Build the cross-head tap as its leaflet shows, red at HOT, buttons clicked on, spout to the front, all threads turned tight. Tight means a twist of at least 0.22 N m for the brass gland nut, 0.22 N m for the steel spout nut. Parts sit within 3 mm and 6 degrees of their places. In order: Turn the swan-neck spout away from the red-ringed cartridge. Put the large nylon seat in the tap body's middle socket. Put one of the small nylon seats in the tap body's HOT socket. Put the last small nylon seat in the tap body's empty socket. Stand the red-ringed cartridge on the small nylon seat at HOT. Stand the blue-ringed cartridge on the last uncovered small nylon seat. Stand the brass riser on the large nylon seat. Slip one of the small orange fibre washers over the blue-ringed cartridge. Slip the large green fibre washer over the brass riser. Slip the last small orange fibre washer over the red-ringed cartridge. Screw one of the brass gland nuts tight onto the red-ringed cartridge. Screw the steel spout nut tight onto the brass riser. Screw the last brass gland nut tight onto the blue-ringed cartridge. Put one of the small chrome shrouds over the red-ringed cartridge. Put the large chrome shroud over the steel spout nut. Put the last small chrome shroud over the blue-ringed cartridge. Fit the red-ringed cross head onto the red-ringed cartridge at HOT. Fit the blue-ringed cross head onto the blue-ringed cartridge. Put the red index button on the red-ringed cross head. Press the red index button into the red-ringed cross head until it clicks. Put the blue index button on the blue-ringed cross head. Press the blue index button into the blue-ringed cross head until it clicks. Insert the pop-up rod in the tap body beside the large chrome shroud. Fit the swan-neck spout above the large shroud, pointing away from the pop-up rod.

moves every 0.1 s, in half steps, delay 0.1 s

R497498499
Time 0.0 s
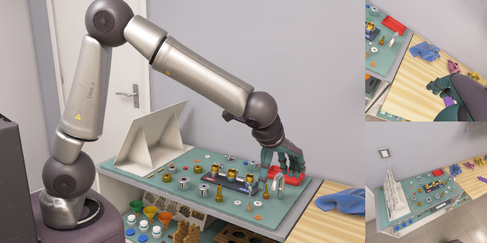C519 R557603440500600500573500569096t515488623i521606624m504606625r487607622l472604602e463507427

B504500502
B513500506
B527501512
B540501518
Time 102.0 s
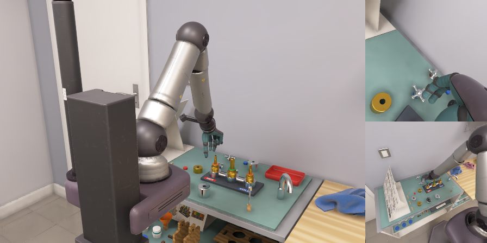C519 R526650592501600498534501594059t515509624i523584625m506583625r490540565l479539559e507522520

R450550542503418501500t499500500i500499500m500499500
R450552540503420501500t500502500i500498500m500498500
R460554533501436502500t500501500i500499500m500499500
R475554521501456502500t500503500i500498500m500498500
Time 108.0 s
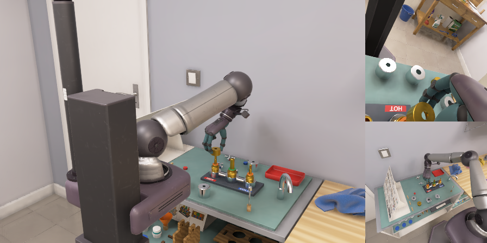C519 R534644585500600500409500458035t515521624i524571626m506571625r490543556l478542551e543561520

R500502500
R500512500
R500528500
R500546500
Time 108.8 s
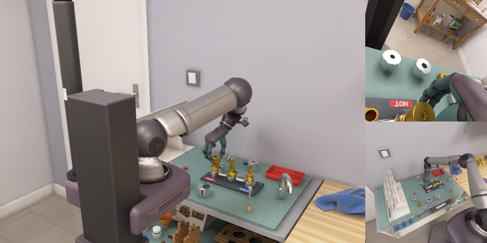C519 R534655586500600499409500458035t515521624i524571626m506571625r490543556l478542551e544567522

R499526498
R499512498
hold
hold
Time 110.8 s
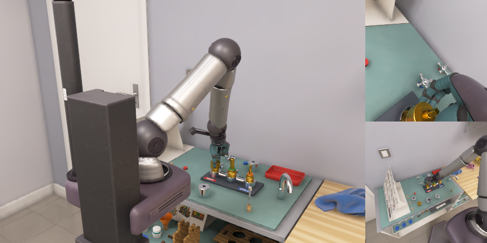C519 R534660586499600500532501595034t515522624i525570625m506570625r490543556l478542551e531534511

R499498498501612497500e355480604
R500498500499606498500e392498579
R500498500499604498500e438512555
R500498500497610499500
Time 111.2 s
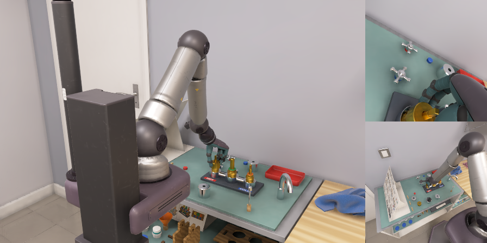C519 R534660586499600501582500557034t515521624i525570625m506570625r490543556l478542551e508529528

R499498498497622499500
R499500498498630501500
R496500497498636501500
R497500499498638501500
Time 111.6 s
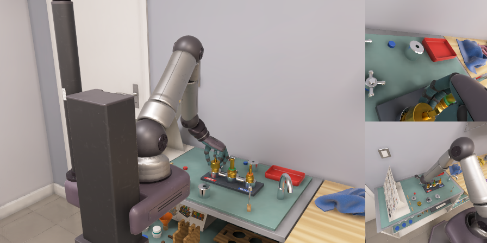C519 R534660585500600501600500492034t515520624i525569625m506569625r490543556l478542551e504534535

R497500499498638501500
R497500499498638501500
R497500499501638502500
R498500501501638502500t505536488i497483495m500485494e559584516
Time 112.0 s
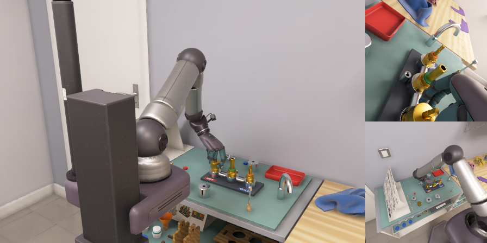C519 R534660585501600500565500424034t515521624i525569625m506569625r490543556l478542551e507545542

R498500501501636502500t504532490i497485495m500487495e589590495
R500500500499610503500t502515497i499493498m500494498e588578484
R500500500499572503500t500499500i501500500m499500500
Rt500497500i500502500m500502500
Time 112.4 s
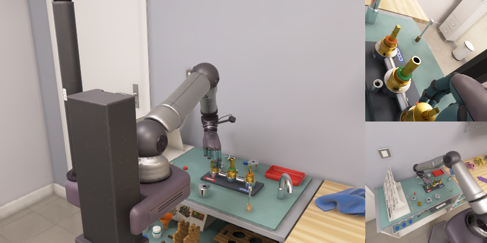C519 R534660585500600500500500400035t515520624i525570625m506570625r490543556l478542551e518557542

Rt500496500i500504500m500504500
R500500500502494499500t501492500i499509500m500509500r500498502l500499501
R502498499502478499500t500495500r500499504l501498505
R501498497500444500500t500498500i499504500m500504500r500499503l500499503
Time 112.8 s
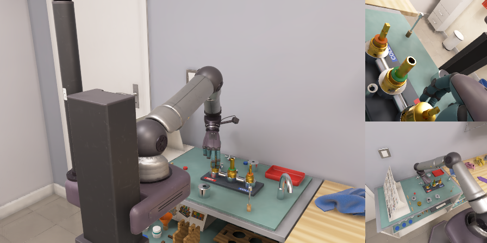C519 R534661586500600500493500400049t515514624i525578625m506578625r490541557l478541552e522560542

R501498497500408500500t500501500r500499506l501498503
R499498498500380500500l501498503
R499498498500366500500t500501500r500500504
R499498498500362500500r500500502
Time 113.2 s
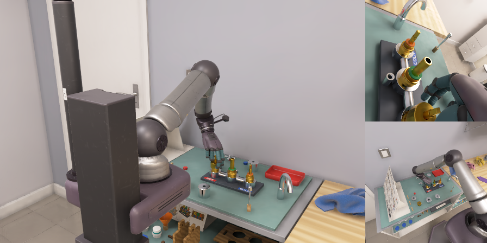C519 R534661585500600500542500409051t515514624i524580625m506580625r490540564l479538557e519555541

R499498498500362500500r500500502l500500501
R499498498500362500500l500500501
R498496496500362500500
R498498496502362499500l500501501
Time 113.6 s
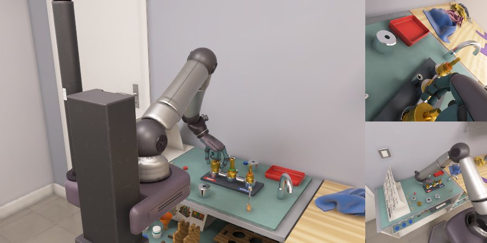C519 R534661586500600500594500466051t515514624i524580625m506580625r490540566l479538558e516544536

R498498496502362499500
R498498496502362499500
R498498496500362500500l500500501
R497500495501362502500e558484423
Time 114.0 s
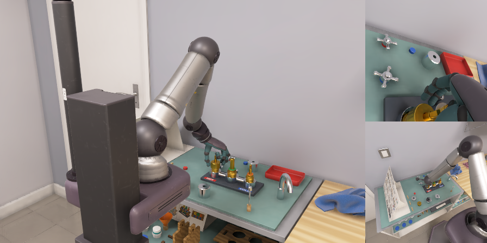C519 R534660586501600500591499542051t515514624i524580625m506580625r490540566l479539559e517534527

R497500495499362503500
R498500492499362503500
R501498493501362502500
R504498494503362501500
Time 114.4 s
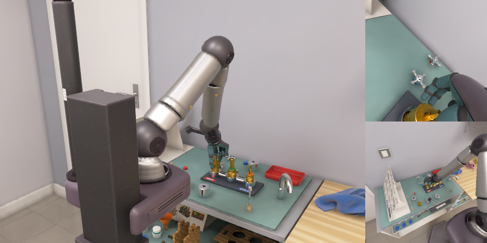C519 R533661586500600499534501594051t515514624i524580625m506580625r490540566l478539560e527533515

R506498495503362501500e600576422
R507498496503362501500
R505498497501362502500
R506498499501362502500
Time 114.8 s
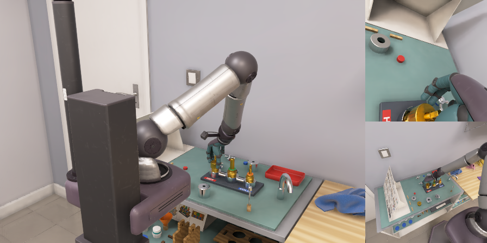C519 R533661585501600499457501590051t515514624i524580625m506580625r490540566l478539560e542543502

R505498497501362502500
R505498497499364503500
R504498498499364503500t500502500i500498500m500498500
R503498501498364501500t500505500i500495500m500495500
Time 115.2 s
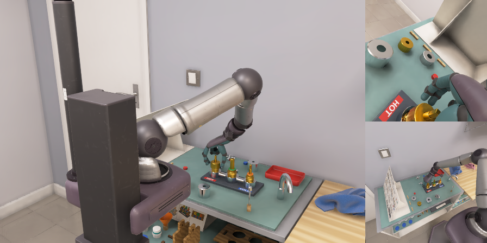C519 R534661585501600500406501533051t515514624i524580625m506580625r490540566l478539560e548556507

R501498502498364501500i500495500m500495500
R501498502498394501500t500505500i500495500m500495500
R500498500498436501500t500504500i500495500m500495500
Rt500499500i500495500m500495500
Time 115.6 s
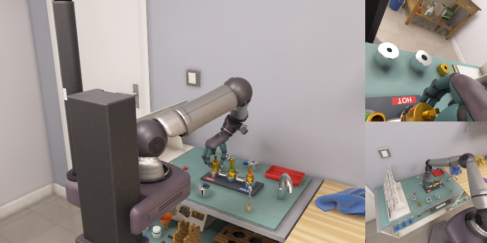C519 R534660585500600500407500464040t515519624i524573625m506573625r490540566l478539560e544566521

Ri500495500m500495500
Rt500510498i499496499m500497498r500500499l500500499
R502500499t501523495i499491498m500491497r500500497l501500497
R502500499500514500500t503534490i498485495m500485494
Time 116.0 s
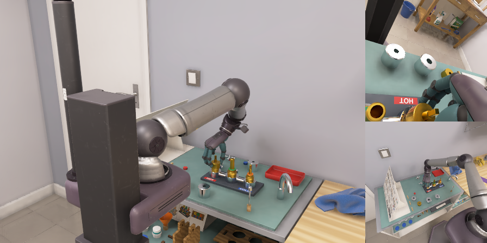C519 R534660585500600500409500458036t515520624i524571625m506571625r490540566l478539559e542568524

R499500498500552500500i498483495m500484494r500500497l501501497
R499498498500594500500t503533489i498482495m499482494r500500497
R501498497500626500500m499483494r500500497l500500498
R501498497500638500500r500500497l500500498
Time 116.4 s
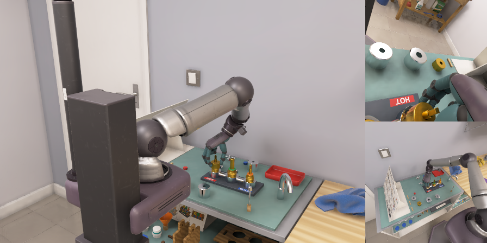C519 R534661586501600500401501488033t515521624i525570625m506570625r490540561l479540556e545566520

R501498497501642502500r500500497l500500498
R499498498503642501500
R499500498503642501500t504533489r499501498l500501498
R499500498502642499500
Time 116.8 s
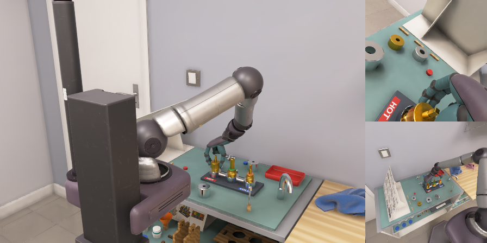C519 R534661586500600499422500562033t515521624i525569625m506570625r491540558l479540553e548555505

R499500498500642500500
R499500498500642500500i497483495r500501499l500501499
R499500498502642499500
R500500496501642497500e390432594
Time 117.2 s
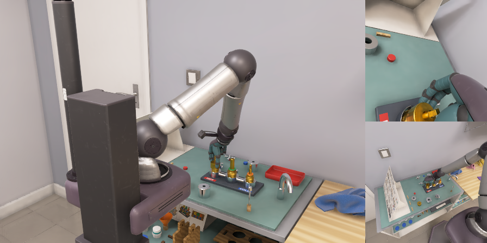C519 R534661586499600499490501600033t515521624i524569625m506570625r490541557l478541552e542542502

R500500496501640497500r500501499
R501500497499638498500e374464611
R501498497499636498500e387484602
R501498497498636496500
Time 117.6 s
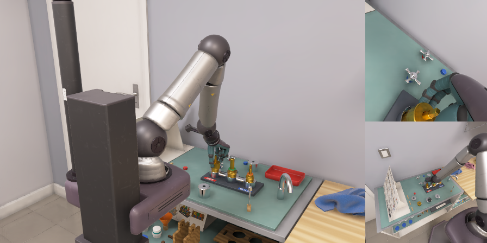C519 R534661586499600501564500577033t515521624i524569625m506570625r490542556l478542551e524532518

R501498497498638496500
R499500498497640499500
R498500496498642501500t504535488m500485494r500501500
R496500497498642501500
